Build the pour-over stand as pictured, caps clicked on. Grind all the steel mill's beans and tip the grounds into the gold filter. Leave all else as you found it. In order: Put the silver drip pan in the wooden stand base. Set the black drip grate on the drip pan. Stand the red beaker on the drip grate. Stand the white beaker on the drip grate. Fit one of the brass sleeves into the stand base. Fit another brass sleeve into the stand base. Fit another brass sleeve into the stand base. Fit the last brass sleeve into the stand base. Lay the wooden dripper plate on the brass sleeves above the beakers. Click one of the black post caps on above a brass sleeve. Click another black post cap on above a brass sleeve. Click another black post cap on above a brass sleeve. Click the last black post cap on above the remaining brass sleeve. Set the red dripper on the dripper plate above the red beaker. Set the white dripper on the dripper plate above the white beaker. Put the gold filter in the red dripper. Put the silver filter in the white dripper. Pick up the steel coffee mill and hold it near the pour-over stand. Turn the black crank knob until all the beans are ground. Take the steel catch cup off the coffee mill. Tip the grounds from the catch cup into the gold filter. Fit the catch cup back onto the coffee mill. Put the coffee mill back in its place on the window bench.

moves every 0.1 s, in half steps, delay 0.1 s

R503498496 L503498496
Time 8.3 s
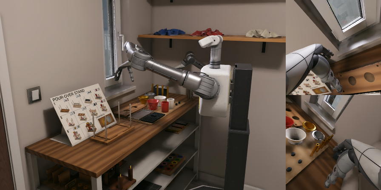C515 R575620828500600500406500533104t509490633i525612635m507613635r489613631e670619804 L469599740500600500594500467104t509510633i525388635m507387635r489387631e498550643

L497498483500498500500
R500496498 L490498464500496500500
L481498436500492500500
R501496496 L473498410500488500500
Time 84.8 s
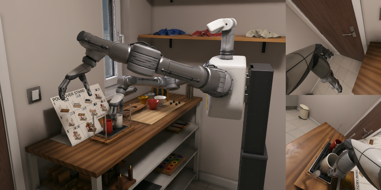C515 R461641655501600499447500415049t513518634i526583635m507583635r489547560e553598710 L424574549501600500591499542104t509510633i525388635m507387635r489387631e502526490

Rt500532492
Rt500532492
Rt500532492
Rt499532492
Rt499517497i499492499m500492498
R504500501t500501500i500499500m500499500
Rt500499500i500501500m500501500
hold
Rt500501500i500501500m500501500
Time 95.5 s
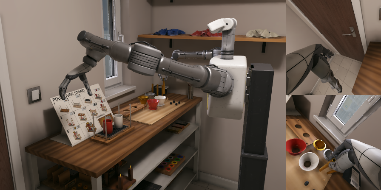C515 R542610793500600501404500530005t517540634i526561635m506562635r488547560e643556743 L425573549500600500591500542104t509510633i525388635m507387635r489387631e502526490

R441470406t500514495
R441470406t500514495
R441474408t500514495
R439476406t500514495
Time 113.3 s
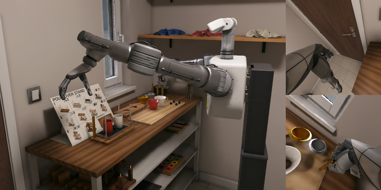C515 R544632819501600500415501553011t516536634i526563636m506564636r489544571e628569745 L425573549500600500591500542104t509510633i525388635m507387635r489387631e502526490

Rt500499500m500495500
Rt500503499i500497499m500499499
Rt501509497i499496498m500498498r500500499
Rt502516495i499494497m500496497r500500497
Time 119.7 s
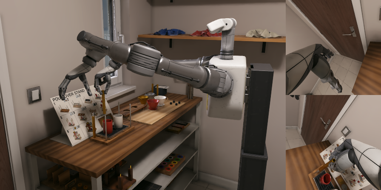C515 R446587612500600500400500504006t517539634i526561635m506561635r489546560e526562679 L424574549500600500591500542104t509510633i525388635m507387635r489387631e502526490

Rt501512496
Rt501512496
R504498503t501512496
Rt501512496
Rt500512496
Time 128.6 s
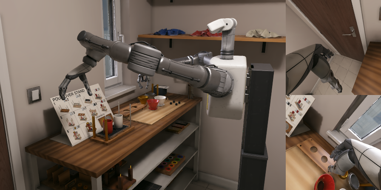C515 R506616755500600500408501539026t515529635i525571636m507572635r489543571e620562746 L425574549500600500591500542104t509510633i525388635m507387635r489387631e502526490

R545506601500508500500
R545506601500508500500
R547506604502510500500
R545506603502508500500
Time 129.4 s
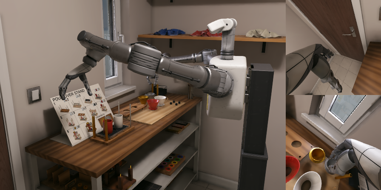C515 R523619797500600500412500548026t515529635i525571636m507572635r489543571e625560746 L425573549500600500591500542104t509510633i525388635m507387635r489387631e502526490

R544506597502506500500
R538506584502504500500
R531502568502504500500e451516500
R522500549e454510498 Le495502505
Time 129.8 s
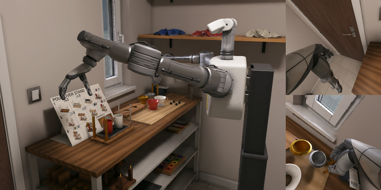C515 R532621820500600500415500552026t515529635i525571636m507572635r489543571e616565746 L425573550500600500591500542104t509510633i525388635m507387635r489387631e502526490

R513498529502502498500
R508500514
R505494505
R504498499
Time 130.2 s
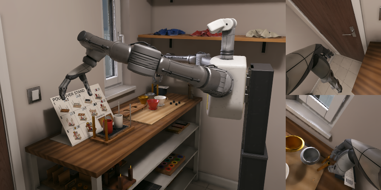C515 R535622826501600500415500553026t515529635i525571636m507572635r489543571e612566746 L425573549500600500591500542104t509510633i525388635m507387635r489387631e502526490

R502500498
R501500496
R501500496
hold
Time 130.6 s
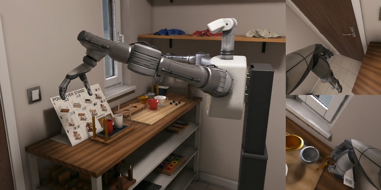C515 R535622826501600500415500553026t515529635i525571636m507572635r489543571e612566746 L425573549500600500591500542104t509510633i525388635m507387635r489387631e502526490

hold
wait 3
R499496492
hold
hold
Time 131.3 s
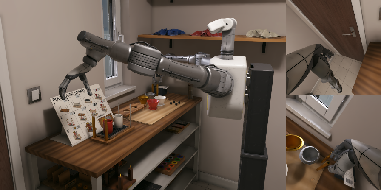C515 R534622826501600500415500553026t515529635i525571636m507572635r489543571e613566746 L425573549500600500591500542104t509510633i525388635m507387635r489387631e502526490

hold
R499510496
R497526495500500502500
R497536495
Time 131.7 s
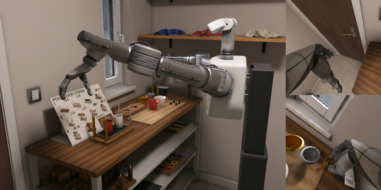C515 R534625826500600500415500553026t515529635i525571636m507572635r489543571e612568746 L425573549500600500591500542104t509510633i525388635m507387635r489387631e502526490

R499536496
R501526496
R501514496
R501504494
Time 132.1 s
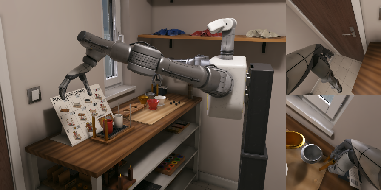C515 R533631826500600500415500553026t515529635i525571636m507572635r489543571e611571745 L425573550500600500591500542104t509510633i525388635m507387635r489387631e502526490

hold
hold
Rt501503500i500498500m500498500
Rt501507500i500495500m500495500
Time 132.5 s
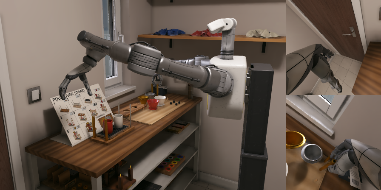C515 R533632825500600500415500553025t515530635i525571636m507571635r489543571e611571745 L425573549500600500591500542104t509510633i525388635m507387635r489387631e502526490

Ri500494500
Rt501506500i500494500m500495500
Rt501505500i500494500m500495500
Rt501505500i500494500m500495500
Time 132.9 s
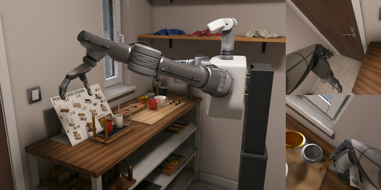C515 R533632825500600500415500553011t516537635i526563636m507565635r489543571e611571745 L425573549500600500591500542104t509510633i525388635m507387635r489387631e502526490

Rt500500499i500494500m499500500
Rt500500499i500493499m500501499
Rt501506499i500498499m500497499
Rt501511497i499497498m500494498r500500498
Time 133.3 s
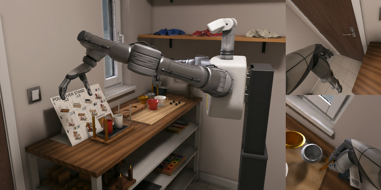C515 R533632825500600500415500553008t516537634i526557636m507565635r489543571e611571745 L425573549500600500591500542104t509510633i525388635m507387635r489387631e502526490

Rt501513497i499497498m500493498r500500497
Rt501511497r500500497
Rt501510497i499497499m499492497r500500497
Rt501510497r500500497
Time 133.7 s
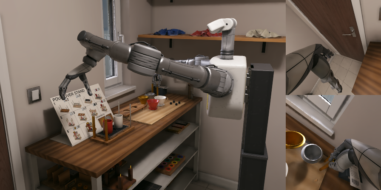C515 R533632825500600500415500553004t517540634i526557635m507565636r489543568e611571745 L425573549500600500591500542104t509510633i525388635m507387635r489387631e502526490

Rt501511497r500500497
Rt501511497r500500497
R503492496t500511496r500501497
R503484496t500511496r500501497
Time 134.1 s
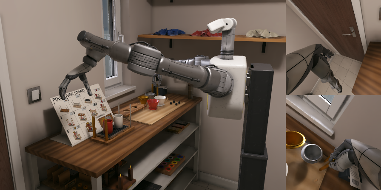C515 R533631825500600500415500553004t517540634i525557635m506565636r489544564e611571745 L425573549500600500591500542104t509510633i525388635m507387635r489387631e502526490

R503474496t500511496i499496499m500491496
R501464496t500512496r500501498
R499450492t500512496
R496438487t500514495i499496498m500490495r500501499
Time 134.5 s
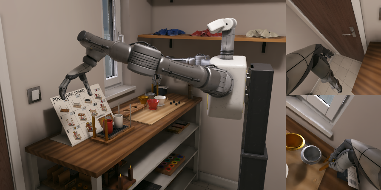C515 R533625825500600500415500553004t517540634i525557635m506564636r489545561e612568746 L425573549500600500591500542104t509510633i525388635m507387635r489387631e502526490

R492432476500498500500t500514495r500501499
R486428463t500514495
R479430448498498500500t500514496i499497499
R471432434498496500500t500514496e519462497
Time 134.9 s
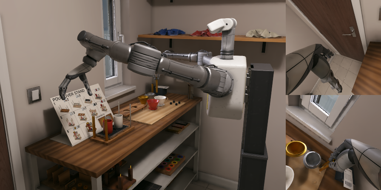C515 R531613820500600500415500553003t517541634i525556634m507564635r489546560e616563746 L425573549500600500591500542104t509510633i525388635m507387635r489387631e502526490

R463438420t499514495
R457446409500496500500t499514495
R454456403500494502500t499514495
R455462401500494502500t499513495
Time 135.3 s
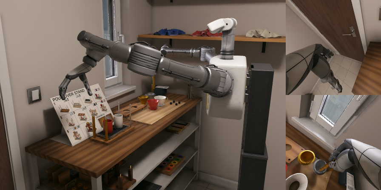C515 R521600801500600500413500550004t517541634i525557635m507564635r489546560e622554746 L425573549500600500591500542104t509510633i525388635m507387635r489387631e502526490

R453466400498494500500t499513495
R453468400498494500500t499513495
R451472398498494500500t499513496
R451474398500494502500t499513496
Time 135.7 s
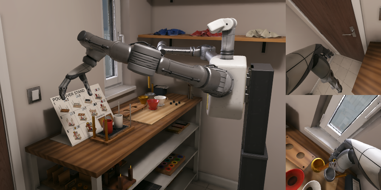C515 R511594780500600500411500546004t517540634i525557635m507564635r489546560e620553746 L425573549500600500591500542104t509510633i525388635m507387635r489387631e502526490

R451476396500494502500t499514496e465502500
R453478396498494500500t499514495i500497499
R453478398498494500500t498514495
R451480398500494500500t498514495
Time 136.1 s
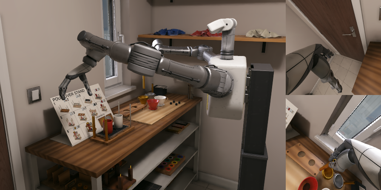C515 R501590759500600500410500543004t517541634i526557635m507564635r489546560e613553746 L425573549500600500591500542104t509510633i525388635m507387635r489387631e502526490

R451480398500494500500t498513495i499498499
R453482398498494500500t498513495
R453482398498494500500t498513495
R453482396500494500500t498513495
